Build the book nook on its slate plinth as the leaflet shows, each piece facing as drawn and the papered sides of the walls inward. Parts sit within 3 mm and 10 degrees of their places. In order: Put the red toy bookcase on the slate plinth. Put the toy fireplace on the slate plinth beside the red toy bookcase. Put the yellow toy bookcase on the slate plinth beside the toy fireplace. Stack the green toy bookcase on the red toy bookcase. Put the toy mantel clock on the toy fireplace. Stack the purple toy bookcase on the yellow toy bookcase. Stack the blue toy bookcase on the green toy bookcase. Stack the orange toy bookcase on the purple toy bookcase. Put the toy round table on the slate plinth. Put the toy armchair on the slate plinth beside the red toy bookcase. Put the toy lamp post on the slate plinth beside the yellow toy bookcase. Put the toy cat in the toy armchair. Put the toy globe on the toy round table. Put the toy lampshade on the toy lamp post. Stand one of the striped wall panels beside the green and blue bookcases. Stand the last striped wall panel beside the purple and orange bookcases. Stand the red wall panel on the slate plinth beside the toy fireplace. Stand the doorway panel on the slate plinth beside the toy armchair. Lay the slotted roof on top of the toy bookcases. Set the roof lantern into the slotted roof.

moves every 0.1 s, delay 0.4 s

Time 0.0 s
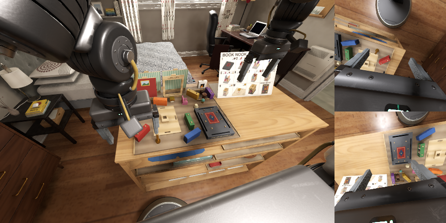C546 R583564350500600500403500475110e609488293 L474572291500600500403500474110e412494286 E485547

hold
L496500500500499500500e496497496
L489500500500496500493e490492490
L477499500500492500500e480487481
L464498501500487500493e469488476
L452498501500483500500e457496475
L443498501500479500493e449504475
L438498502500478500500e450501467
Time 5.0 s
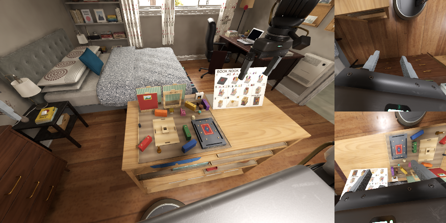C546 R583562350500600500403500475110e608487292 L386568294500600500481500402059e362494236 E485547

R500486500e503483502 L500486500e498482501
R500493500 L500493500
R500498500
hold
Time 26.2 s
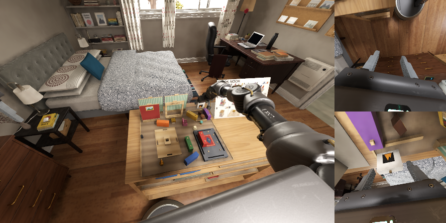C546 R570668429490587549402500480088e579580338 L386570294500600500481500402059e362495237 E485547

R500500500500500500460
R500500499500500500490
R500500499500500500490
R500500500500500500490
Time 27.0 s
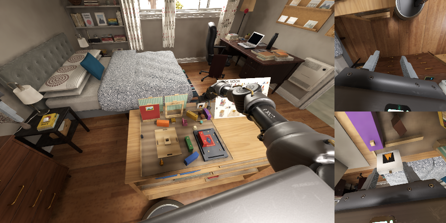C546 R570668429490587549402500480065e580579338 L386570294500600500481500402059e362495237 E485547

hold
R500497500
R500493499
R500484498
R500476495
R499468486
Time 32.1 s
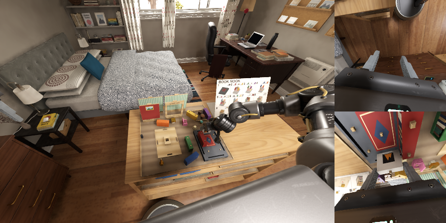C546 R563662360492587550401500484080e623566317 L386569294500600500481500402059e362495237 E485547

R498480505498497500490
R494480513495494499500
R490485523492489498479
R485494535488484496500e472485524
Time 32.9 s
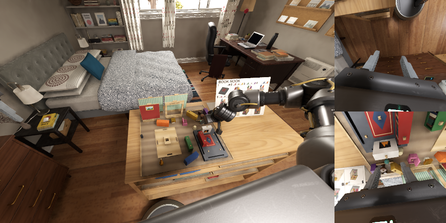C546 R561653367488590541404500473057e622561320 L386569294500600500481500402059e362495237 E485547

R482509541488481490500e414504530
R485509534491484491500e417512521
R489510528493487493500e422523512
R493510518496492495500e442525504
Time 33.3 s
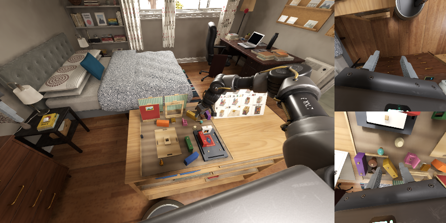C546 R553656385490598515417500444048e601557334 L386569294500600500481500402059e362495237 E485547

R497507509498496497500e465519499
R501505503
hold
hold
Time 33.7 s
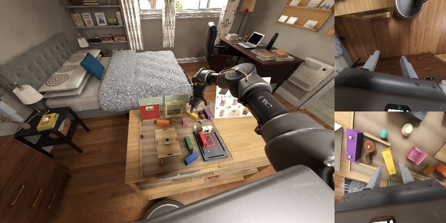C546 R548660399498600501431499428048e568562343 L386570294500600500481500402059e362495237 E485547

hold
hold
R500501500
R501503499
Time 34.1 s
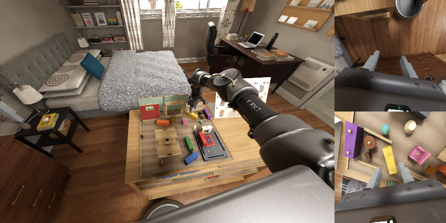C546 R547662400500600500432500426048e558567343 L386569294500600500481500402059e362495237 E485547

R501507498
R502510497
R501514498
R501518499
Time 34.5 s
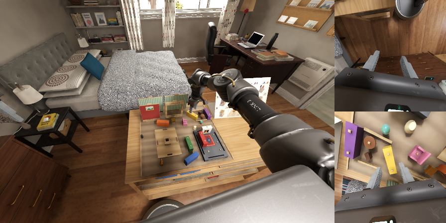C546 R547662400500600500432500427048e559567343 L386569294500600500481500402059e362495237 E485547

R500520500
R500520500
R499515500
R500510499
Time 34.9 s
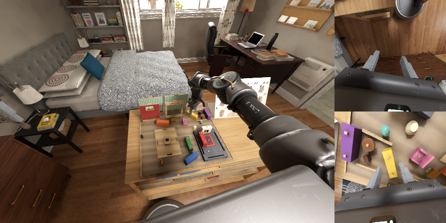C546 R547667399500600500432500427048e557572343 L386569294500600500481500402059e362495237 E485547

R500504500
hold
hold
R500500500500500500460
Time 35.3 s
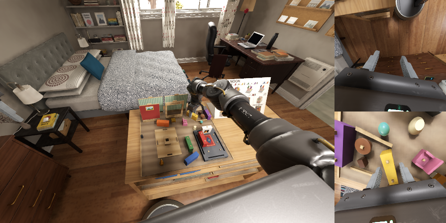C546 R547674399500600500432500427048e554577341 L386569294500600500481500402059e362495237 E485547

R500500500500500500460
R501500500500500500460
R501500500500500500460
hold
R500500500
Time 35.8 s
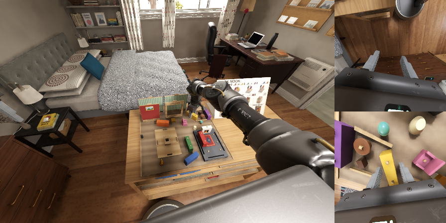C546 R547674399500600500432500427047e553579341 L386569294500600500481500402059e362495237 E485547

hold
hold
hold
hold
R500497500
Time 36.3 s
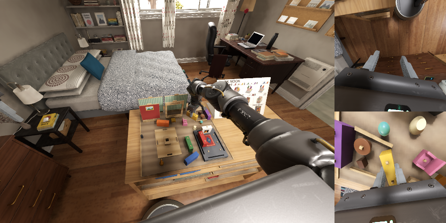C546 R548674399500600500432500427025e553579341 L386569294500600500481500402059e362495237 E485547

R500493499
R502485497500496500500
R505478493500491500500
R508472487500482500500
R512470480500474500500
R515471474500466500500
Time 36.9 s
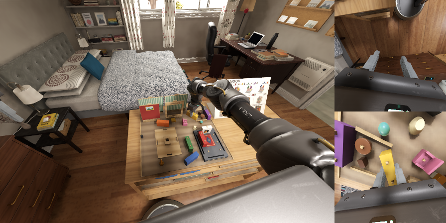C546 R548672399500600500433500425025e556575342 L386569294500600500481500402059e362495236 E485547

R517473470499461500500
R518475468499458500500e545473490
R518475468499458500500e542480487
R518477469499458500500e540480486
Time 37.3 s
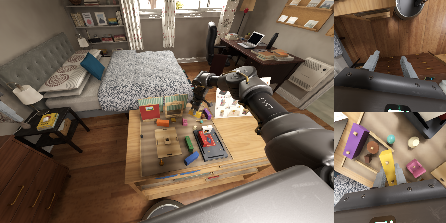C546 R552660392500600501461501408025e575560342 L386569294500600500481500402059e362495237 E485547

R519479469499458500500e533479486
R519484469499458500500e532486485
R518488469499458500500e531490484
R518494469500458500500e531494483
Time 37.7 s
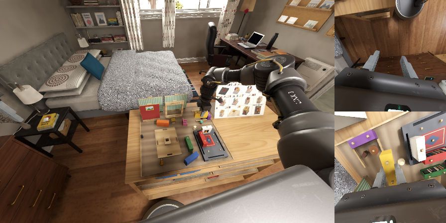C546 R558652381500600501512501401025e589553339 L386570294500600500481500402059e362495237 E485547

R518496470500458500500e529500483
R518498469500458500500e528502482
R519500469499458499500e527502482
R517500471500460500500
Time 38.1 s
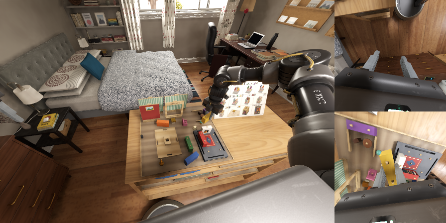C546 R565645368500600500566500425025e603546332 L386570294500600500481500402059e362495237 E485547

R516503472500462500500e524506482
R513512476500469500500e518513486
R510521483499477499500
R506531491499486500500
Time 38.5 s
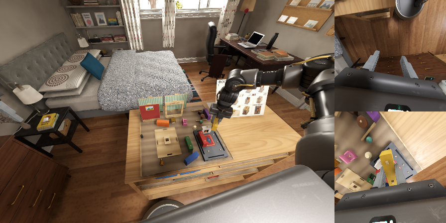C546 R572645356500600500596500473025e614546325 L386569294500600500481500402059e362495237 E485547

R503536496500493500500
R501534499
R500527500e497520502
R500517500e498516501
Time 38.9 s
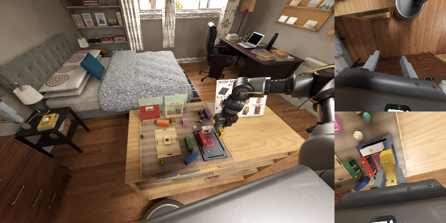C546 R577651348500600500599500513025e621550320 L386570294500600500481500402059e361495237 E485547

R500510499
hold
R500501500
hold
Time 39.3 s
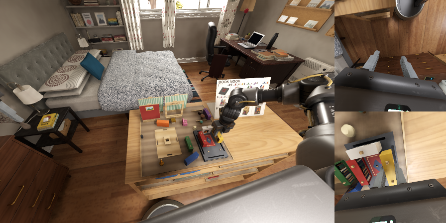C546 R578663347500600500599500517025e620558321 L386570294500600500481500402059e362495236 E485547

hold
hold
hold
hold
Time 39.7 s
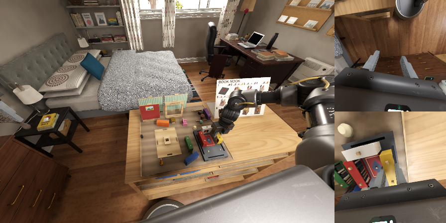C546 R578665347500600500599500516025e620560321 L386569294500600500481500402059e362495237 E485547

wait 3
R500501500
R500503500
R500504499
R500505499
R500505500
R500505500
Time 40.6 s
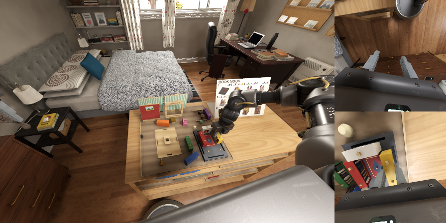C546 R578665347500600500599500516025e620560321 L386569294500600500481500402059e362495237 E485547

R499505500
R499504500
R500502500
hold
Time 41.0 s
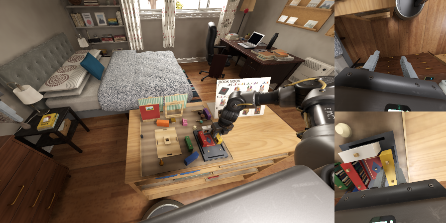C546 R578668347500600500599500516025e619561321 L386569294500600500481500402059e362495237 E485547

hold
R500501500500500500515
hold
R500500500
hold
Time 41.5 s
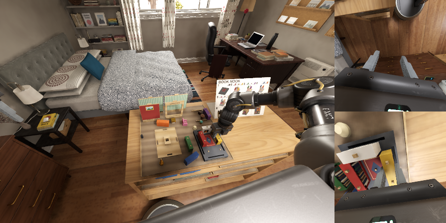C546 R578668347500600500599500517025e619562322 L386569294500600500481500402059e362495237 E485547

R500496500
R500491499
R500482499
R498474499
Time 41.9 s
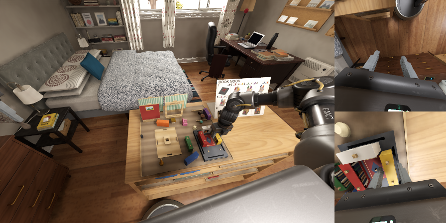C546 R578668347500600500599500517040e619562321 L386569294500600500481500402059e362495237 E485547

R491471498500500500503
R482473496500500500505
R468482493500499500500
R456492491500499500503
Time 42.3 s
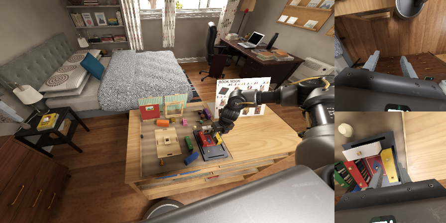C546 R578663347500600500599500517040e620560321 L386569294500600500481500402059e362495237 E485547

R445502489499498500500e459502529
R440507487e451504531
R441510487500498500500e446506529
R445510487500498500500e448509524
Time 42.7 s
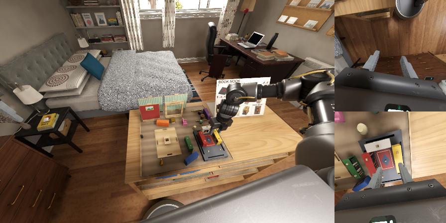C546 R566654345500600501598500517048e615556325 L386569294500600500481500402059e362495237 E485547

R455510489
R466510492
R480509495
R491507498
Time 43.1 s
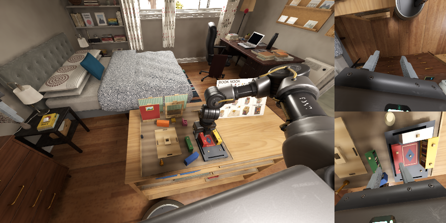C546 R543658339500600500598500520048e595558336 L386570294500600500481500402059e362495237 E485547

R498504499
hold
hold
hold
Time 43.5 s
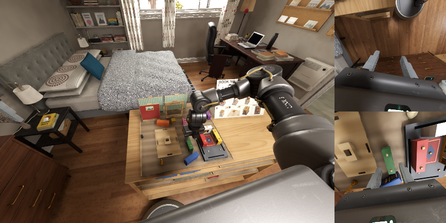C546 R533661337500600500598500520048e586561340 L386569294500600500481500402059e362495237 E485547

R499503500500499500500
R499507501
R500514501
R500520501
R500523500
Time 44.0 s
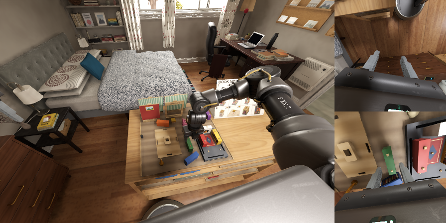C546 R532662337500600500598500520048e585562340 L386569294500600500481500402059e362495237 E485547

R500522500
R500517499
R500511499
R500505500
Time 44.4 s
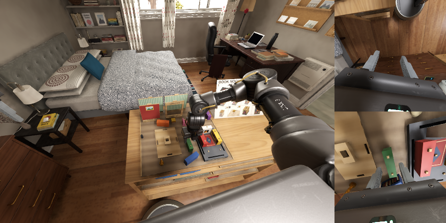C546 R532667338500600500598500521048e584566340 L386569294500600500481500402059e362495237 E485547

hold
hold
R500500500500500500460
R500500500500500500460
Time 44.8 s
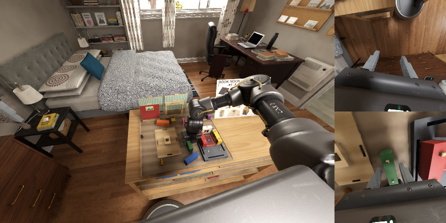C546 R532674337500600500598500521048e583571339 L386569294500600500481500402059e362495237 E485547

R500500500500500500460
R500500500500500500461
hold
hold
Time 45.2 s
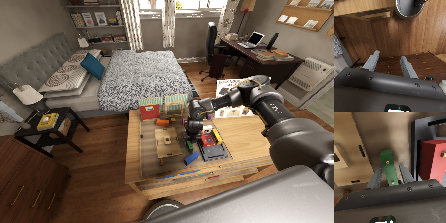C546 R532674338500600500598500521047e583571339 L386569294500600500481500402059e362495237 E485547

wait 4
R500496500
R501492500
R503482501
R507472501
R517463504500501500500
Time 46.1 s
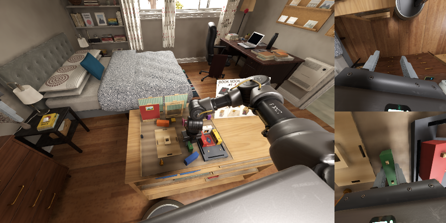C546 R532674338500600500598500521025e583571339 L386569294500600500481500402059e362495237 E485547

R528461506500502500500e532468492
R539465510500502500500e538470487
R543474510499502500500
R537485509499502500500
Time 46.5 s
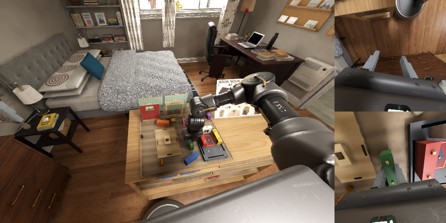C546 R533668338500600500598500521025e586567339 L386569294500600500481500402059e362495237 E485547

R526494507500502500500
R512501504
R504504501
R500504500
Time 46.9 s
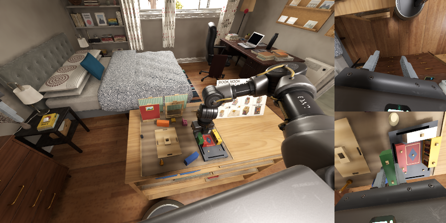C546 R547654341500600500598500518025e600556334 L386570294500600500481500402059e362495237 E485547

hold
hold
hold
hold
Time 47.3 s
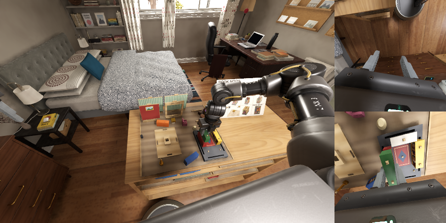C546 R554653343500600500599500517025e606555331 L386570294500600500481500402059e362495237 E485547

hold
hold
hold
hold
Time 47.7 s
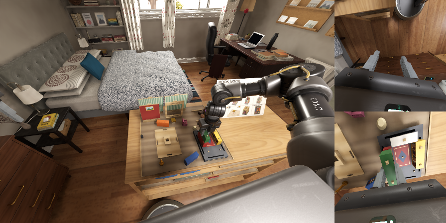C546 R554654343500600500599500517025e606556331 L386570294500600500481500402059e362495237 E485547

R500501500
R499503500
R499504500
R500505499
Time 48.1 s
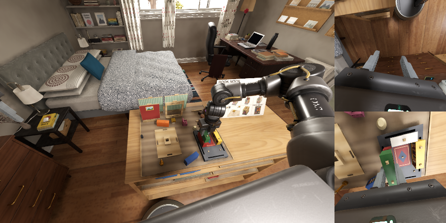C546 R554654343500600500599500517025e606556331 L386570294500600500481500402059e362495237 E485547

R500505499
R500505500
R500505500
R500505500
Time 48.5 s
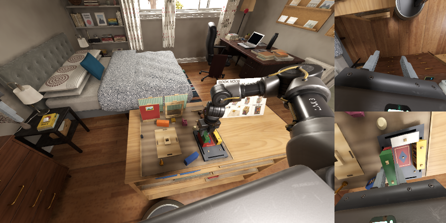C546 R554655343500600500599500517025e606556331 L386570294500600500481500402059e362495237 E485547

R500503500
hold
hold
R500501500500500500515
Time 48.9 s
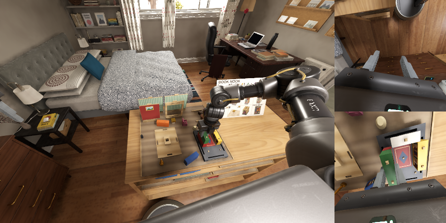C546 R554658343500600500599500517025e605558331 L386570294500600500481500402059e362495237 E485547

R500500500
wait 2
R500496500
R500490500
R500480501
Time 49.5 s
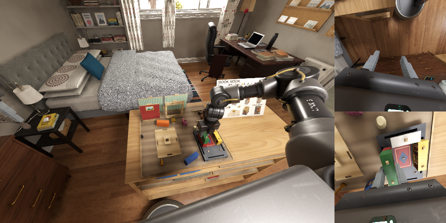C546 R554658343500600500599500517036e605558331 L386570294500600500481500402059e362495237 E485547

R500473503500499500497
R502473512501497500500
R504479524502494500494
R506493540503490500500e496491502
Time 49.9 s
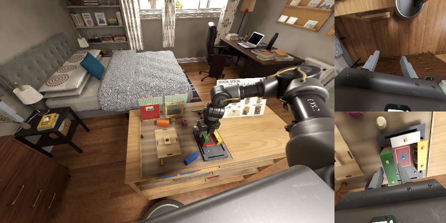C546 R554656343500600500599500517040e606557331 L386570294500600500481500402059e362495237 E485547

R508507552503487501495e491498505
R510517562504485501500
R511521565505484502500
R511523566506483502500
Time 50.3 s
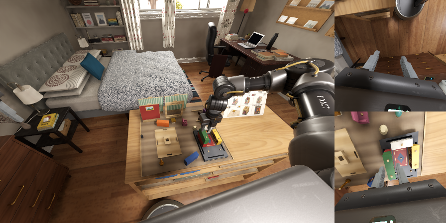C546 R555646348499600502598500521031e607551330 L386570294500600500481500402059e362495237 E485547

R511523565506483503500
R510524564505484503500
R509524561505485503500
R508522552504487502500
